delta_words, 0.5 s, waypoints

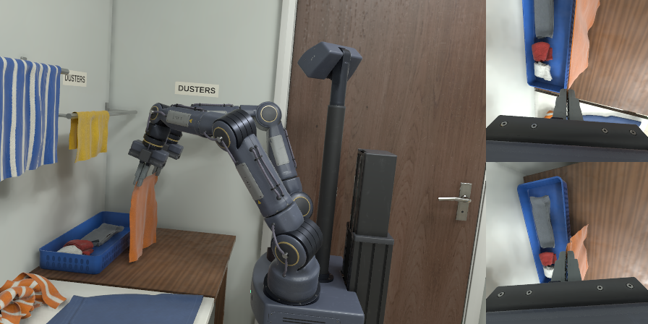R -290 278 1609, -31 95 2, 95 31 -8, 2. L -307 278 1400, -31 95 3, 95 31 -8, 2. Base. Camera 552, 1 13 99, 100 -8 0

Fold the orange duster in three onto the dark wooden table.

R right 29 down 11 near 3 tipright 2 close 1 L right 29 down 12 near 3 tipnear 1 tipright 2 close 2 B500500500
